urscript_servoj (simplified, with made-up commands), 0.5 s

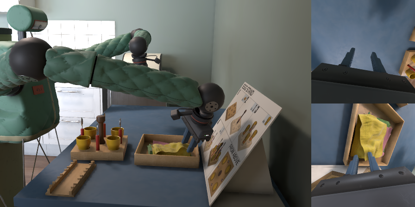R joints 110 39 -124 69 -39 86 159, 901 -330 68, -31 38 -87, -54 68 49, 29. L joints 116 40 -102 122 103 -84 79, 633 82 171, 11 1 -99, 0 -100 -1, 49. Torso joints 461. Base. Camera 994 -1276 419, -21 95 -22, 98 22 2
right: servoj([1.9205, 0.6863, -2.1696, 1.2005, -0.6868, 1.5008, 2.7760])
right: rq_move(189)
left: servoj([2.0305, 0.6992, -1.7730, 2.1219, 1.8051, -1.4612, 1.3859])
left: rq_move(142)
set_torso([0.461])
set_base([0.000, 0.000, 0.0000])

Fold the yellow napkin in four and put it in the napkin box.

right: servoj([1.9289, 0.6872, -2.1880, 1.2514, -0.6787, 1.4666, 2.7852])
left: servoj([2.0295, 0.6992, -1.7737, 2.1228, 1.8036, -1.4602, 1.3867])
set_torso([0.462])
set_base([0.000, 0.000, 0.0003])
